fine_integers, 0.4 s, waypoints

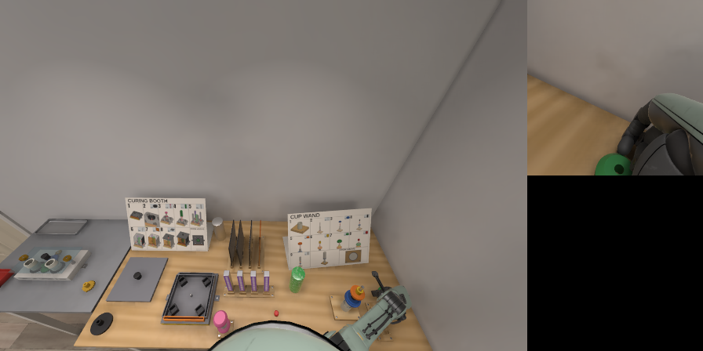R 516 -490 1, 34 8 -94, 23 -97 0, 26, tips 22 24 130, 22 86 130, 8 52 89, -13 48 80. Head 9 40. Camera 114 13 979, 76 12 -64, 16 -99 0
51607,-49045,118,-30269,-3562,-5488,2601,2179,2417,12964,2245,8610,13042,792,5246,8939,-1344,4841,7955,1578,6979

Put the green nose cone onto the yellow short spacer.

51591,-48949,1529,-30333,-3480,-5509,1070,2281,3120,12684,2343,7876,12818,793,5170,8239,-1344,4847,7427,1472,6939
